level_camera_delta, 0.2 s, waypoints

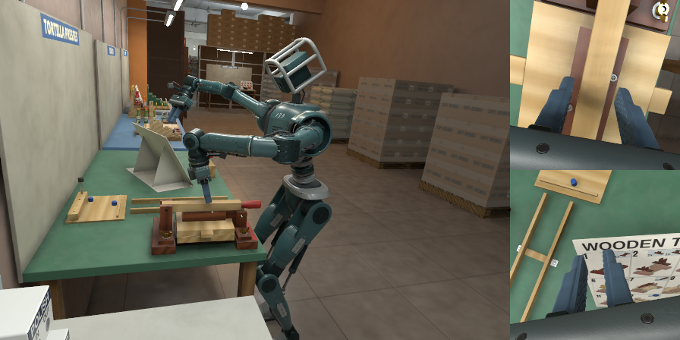R -375 249 1541, -37 82 -43, -76 0 65, 18. L -131 431 1069, 23 97 6, 25 1 -97, 44. Base. Camera 1387, 2 29 96, 100 -8 0

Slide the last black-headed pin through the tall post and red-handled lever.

R500500500 L500482500500500500500 B500500500
